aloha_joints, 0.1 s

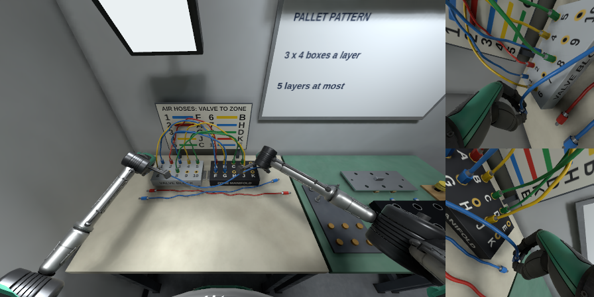R joints 43 34 -59 91 9 -77 35, 552 -205 93, 4 -46 -89, 99 12 -1, 8, tips 15 34 124, 24 58 126, 7 56 125, -10 42 57, -22 42 52. L joints 15 32 -17 97 0 -69 7, 531 350 98, 5 50 -87, -100 9 -1, 7, tips 13 -35 124, 24 -57 126, 6 -56 125, -10 -42 56, -22 -42 51. Torso joints 398. Base. Head 0 40. Camera 90 0 616, 76 0 -65, 0 -100 0
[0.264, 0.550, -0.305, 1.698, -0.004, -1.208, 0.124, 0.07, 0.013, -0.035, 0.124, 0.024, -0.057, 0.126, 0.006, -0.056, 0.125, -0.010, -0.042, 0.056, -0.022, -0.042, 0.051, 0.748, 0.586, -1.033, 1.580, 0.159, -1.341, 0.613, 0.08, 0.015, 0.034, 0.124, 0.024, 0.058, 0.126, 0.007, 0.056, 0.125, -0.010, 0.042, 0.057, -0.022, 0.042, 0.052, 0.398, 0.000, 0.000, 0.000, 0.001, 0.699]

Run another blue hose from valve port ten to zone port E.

[0.252, 0.518, -0.253, 1.778, 0.126, -1.275, 0.130, 0.00, 0.016, -0.047, 0.121, 0.022, -0.050, 0.123, 0.006, -0.051, 0.123, -0.010, -0.043, 0.056, -0.021, -0.041, 0.052, 0.728, 0.637, -0.947, 1.640, 0.312, -1.286, 0.590, 0.00, 0.017, 0.042, 0.122, 0.022, 0.050, 0.124, 0.006, 0.055, 0.124, -0.010, 0.043, 0.057, -0.021, 0.041, 0.052, 0.398, 0.000, 0.000, 0.000, 0.001, 0.699]
